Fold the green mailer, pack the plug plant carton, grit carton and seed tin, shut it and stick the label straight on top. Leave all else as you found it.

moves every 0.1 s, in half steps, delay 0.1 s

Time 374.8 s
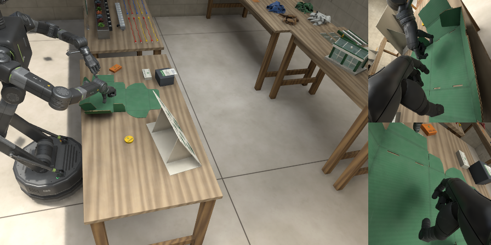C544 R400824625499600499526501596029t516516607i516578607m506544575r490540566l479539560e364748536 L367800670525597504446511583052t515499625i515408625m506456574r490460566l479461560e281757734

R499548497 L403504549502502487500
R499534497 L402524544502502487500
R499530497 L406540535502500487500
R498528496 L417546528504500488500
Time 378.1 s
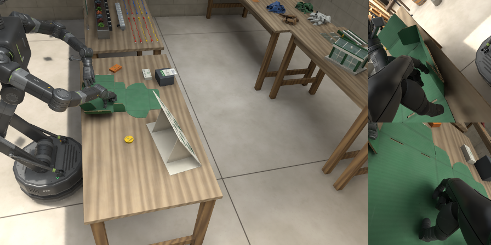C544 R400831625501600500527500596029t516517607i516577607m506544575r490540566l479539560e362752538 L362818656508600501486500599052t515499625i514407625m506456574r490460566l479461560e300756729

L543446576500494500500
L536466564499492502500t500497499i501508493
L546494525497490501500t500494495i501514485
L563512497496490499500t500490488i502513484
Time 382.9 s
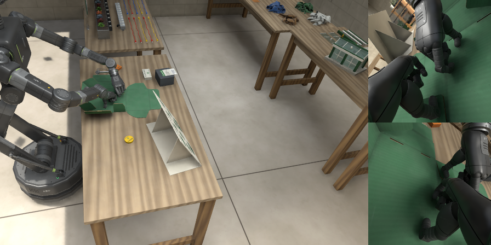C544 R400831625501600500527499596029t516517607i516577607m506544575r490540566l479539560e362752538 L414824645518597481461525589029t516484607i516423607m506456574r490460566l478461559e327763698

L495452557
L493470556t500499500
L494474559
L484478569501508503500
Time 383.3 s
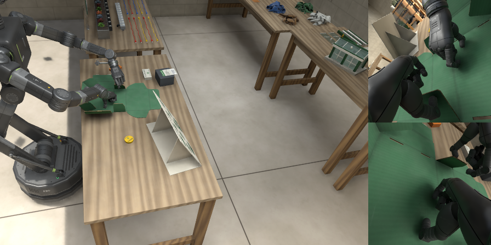C544 R400831625501600500527500596029t516516607i516577607m506544575r490540566l479539560e362752538 L412814656518597481462525589029t516484607i516423607m506456574r490460566l478461559e324760707

L473482586504516505500
L458486590508520506500
Ri499506503 L447490585508522506500e474476548
L438494579507522507500
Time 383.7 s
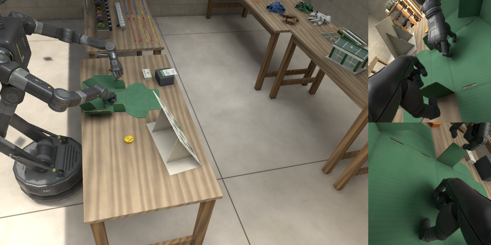C544 R400831625501600500527500596029t516516607i516577607m506544575r490540566l479539560e362752538 L405810673514598483471520593029t516483607i516423607m506456574r490460566l478461559e319756716

L434496578507522507500
L434508574507520507500
L436518575507520507500
L440536573507520507500
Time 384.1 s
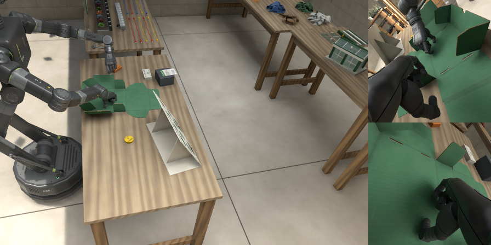C544 R400831625501600500527500596029t516516607i516577607m506544575r490540566l479539560e362752538 L390810688507599486484515598029t516483607i516423607m506456574r490460566l478461559e311753724

L449552567508522506500
L464574548508522506500
L480584530507520507500
L492562512505514506500
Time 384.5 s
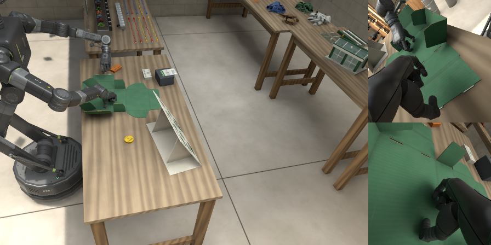C544 R400831625501600500527500596029t516516607i516577607m506544575r490540566l479539560e362752538 L380822701502600491499509600029t516483607i516423607m506456574r490460566l478461559e311756722

L501526503
hold
hold
Ri499507503 L503500499
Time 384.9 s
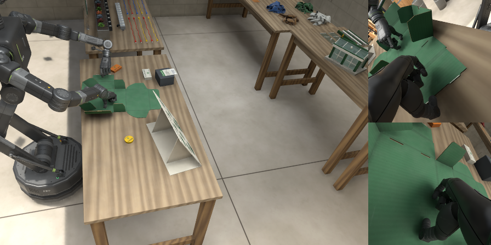C544 R400831625501600500527500596029t516516607i516577608m506544575r490540566l479539560e362752538 L379828702500600492503508600029t516483607i516423607m506456574r490460566l478461559e313757720

hold
L504508501
L506522499502498501500
L507526493
L507518483e505502496
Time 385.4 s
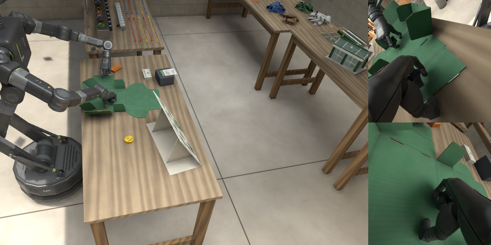C544 R400831625501600500527500596029t516516607i516577608m506544575r490540566l479539560e362752538 L379831701499600493502507600029t516483607i516423607m506456574r490460566l478461559e314758719

L506504480498500492500e488500511
L500498486495502479500
L498494492490502469500
L497492493489502463500
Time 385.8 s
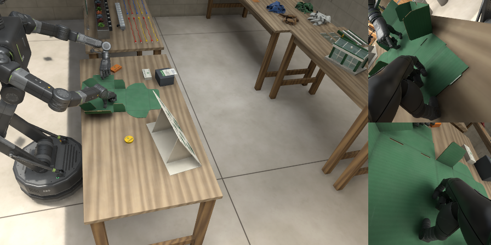C544 R400830625501600500527500596029t516516607i516577608m506544575r490540566l479539560e362752538 L379830699512599491503509600030t516485608i516423607m506456574r490460566l478461559e308759723

L499492494491498464500
L502494494492486473500
Ri499507502 L506496495490474483500t499498498
L508496496488468492500
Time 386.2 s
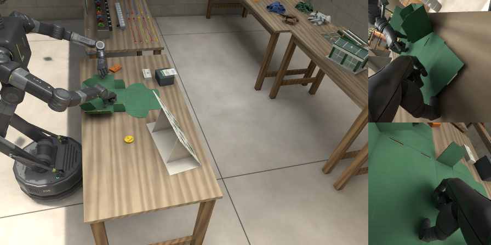C544 R400831625501600500527500596029t516516607i516577608m506544575r490540566l479539560e362752538 L380829699532594488497514599030t516485608i516423607m506456574r490460566l478461559e296761727

L509496497486466495500t500497498
L511494495484466499500
L511490495479470502500
L512482496471482507500
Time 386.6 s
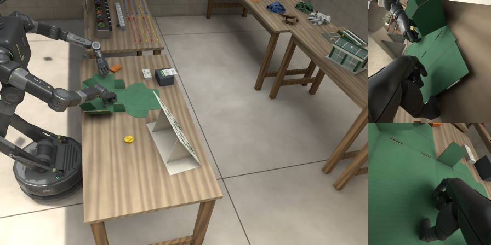C544 R400831625501600500527500596030t516516607i516578607m506544575r490540566l479539560e362752538 L382827700536592486475524594029t516483607i516423607m506456574r490460566l478461559e290762729

L512472494465494512500
L512462489461504514500
Ri499505503 L509460484465508515500t500499499
L509466480474508513500
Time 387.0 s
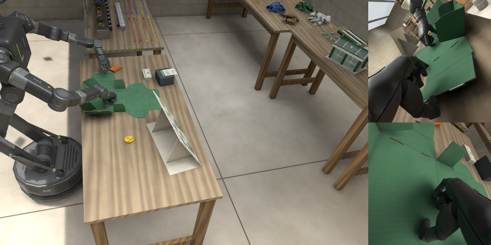C544 R400831625501600500527500596030t516516607i516578607m506544575r490540566l479539560e362752538 L382821699528589464471544585028t516483607i516423607m506456574r490460566l478461559e295763726

L509470477479510512500
L508472474482510512500e530492492
L508472467485510511500
L507468454492514509500
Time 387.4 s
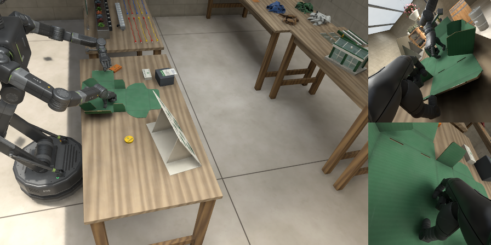C544 R400830625501600500527500596030t516516607i516578608m506544575r490540566l479539560e362752538 L383814695519586452473552581028t516482606i516423607m506456574r490460566l478461559e300762725

Ri499505503 L508474442495512504500t500501500
Rt497500501 L512488437
Ri499504503 L509492441
L501474445500498500500t501501500
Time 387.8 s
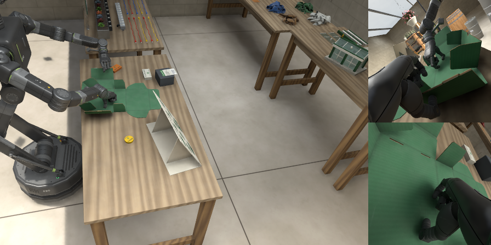C544 R400830625501600500527499596030t516516607i516578608m506544575r490540566l479539560e362752538 L384810683515585450476553582029t516483607i516423607m506456574r490460566l478461559e302763723

L497452444
L494436438501500503500e484480523
L498436428503500502500r500501499e497478518
L506450414505500503500t503497499e511484505
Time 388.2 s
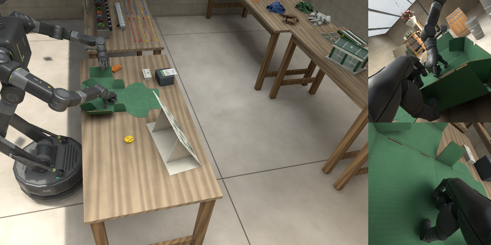C544 R400830625501600500527499596030t514516607i516578608m506544575r490540566l479539560e362752538 L383799672515587452476550583031t514485607i516423607m506456574r490459567l478461559e300759727

Rt499500501i499504502 L510468408505500503500
L513484404507498505500r500502499
L506492441505498503500t503497498
Rt499500501 L497492515
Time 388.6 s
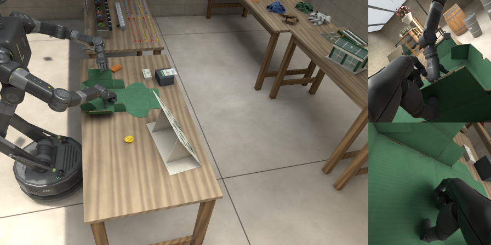C544 R400831625501600501527499596029t514517607i516578607m506544575r490540566l479539560e362752538 L386794656513589457475545586031t516485608i516423607m506456574r490459567l478461559e305758725

L490496581t503496498
L487506610r500501498e464484531
L487504603t500499499r500500499e471480528
L491480586t499501500r500499500
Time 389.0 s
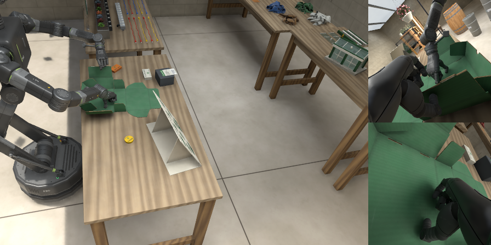C544 R400831625501600500527499596029t514517607i516578607m506544575r490540566l479539560e362752538 L382794674513589456474546585026t518481606i516423607m506456574r490461565l478461559e299755730

Rt500500502 L497466561502500501500t498502501r500499501
Ri499503503 L500476532
hold
Lt499501500
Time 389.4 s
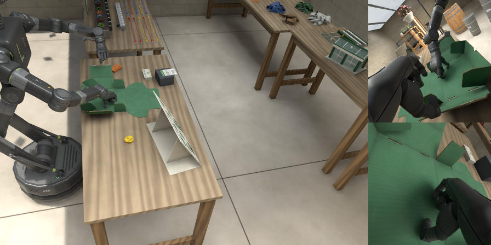C544 R400831625501600501527499596029t514516607i516578608m506544575r490540566l479539560e362752538 L381790682513589457474545586029t516483607i516423607m506456574r490460566l478461559e297752733

Ri499503502
hold
Ri499503502
L506502499
Ri499502502 L508502498
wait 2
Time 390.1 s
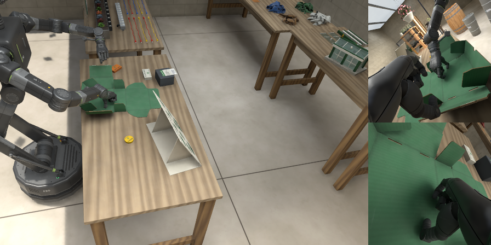C544 R400831625501600500527499596029t514516607i516578608m506544575r490540566l479539560e362752538 L382790682513589457474545586029t516483607i516423607m506456574r490460566l478461559e297752732

hold
L540506508509502497500t501496500i500504501
L576512516521502495500t501491500i501509501
L598516507526502494500t500496500i500502500
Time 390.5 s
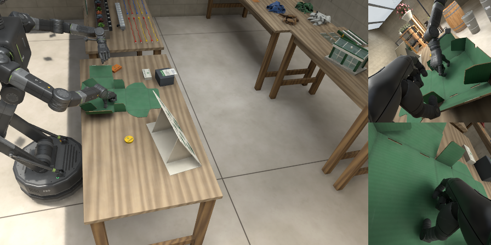C544 R400831625501600500527499596030t514516607i516578608m506544575r490540566l479539560e362752538 L388791684514592462476540588024t516480607i517426608m506456574r490460566l478461559e304752730

R495526494 L596518488527502492500t500492498i501507497m500500498r500500498l501500499
R495510494 L583520460527504492500t500500499i500504500m500501500r500499500l501500500
R490494493499500502500 L571524440527504492500r500500501e565488452
R463490484499504502500 L562530428528502490500t501500501m500500501r500500501l500500501e557490452
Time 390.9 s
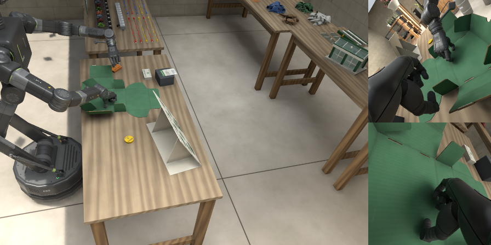C544 R400830625500600500527500596029t514517608i516579609m506544575r490540566l479539560e363751537 L406796679518596480480524595016t516476606i517432608m506457574r490460566l479461559e320750719

R438494477500508500500t501500500i500498499m500500499 L553536434528502490500t501498501i500501500
R448504481500508500500t502503499i501494498m500500497r500500498l500500498 L538554451527502489500
R472514491t502507498i502490497r500500497l501500497 L528568473526502491500t500494498i501508497m500500498r500500498l500500499
R494522498t501508497i501491497m500500497 L515552493516500494500t500498500i500501500m500500501r500500499l500501500
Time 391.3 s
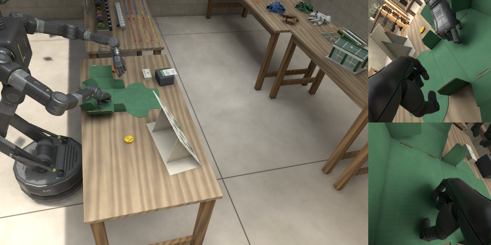C544 R392831621501600500532500595025t515519607i516574607m506544572r490540564l478539558e360752531 L416807670523597498482506598013t517474606i517434607m506456574r490460566l479461560e329751709

R497526501t501497500i499503501m500500502r500500502l500500502 Lt500497499i500503499m500500499l500500499
R497526501t502495500i499507501r500500502l500500502 Lt500501501i499496501m500500501r500500501l500500501
Rt502495501
Ri499507502r500500501
